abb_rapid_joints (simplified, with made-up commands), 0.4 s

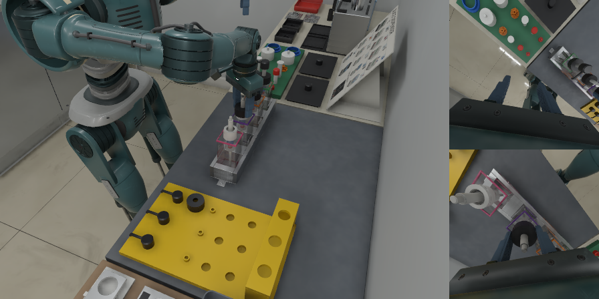R joints 91 1 -108 94 -90 72 35, 368 68 163, 0 0 -100, -84 55 0, 46. L joints 108 109 -90 135 -83 106 -126, 238 419 316, 1 1 -100, 47 -89 0, 56. Torso joints 469. Base. Camera 629 -689 740, -28 68 -68, 92 39 0
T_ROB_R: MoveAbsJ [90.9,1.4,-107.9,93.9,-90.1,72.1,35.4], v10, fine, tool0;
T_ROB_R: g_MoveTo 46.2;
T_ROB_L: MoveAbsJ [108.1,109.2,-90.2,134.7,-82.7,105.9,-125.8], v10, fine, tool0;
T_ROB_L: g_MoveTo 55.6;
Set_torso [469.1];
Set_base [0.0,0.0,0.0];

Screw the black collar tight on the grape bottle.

T_ROB_R: MoveAbsJ [90.4,1.4,-107.6,93.6,-90.6,72.7,85.4], v10, fine, tool0;
T_ROB_R: g_MoveTo 36.4;
T_ROB_L: MoveAbsJ [108.1,109.1,-90.2,134.7,-82.7,105.9,-125.8], v10, fine, tool0;
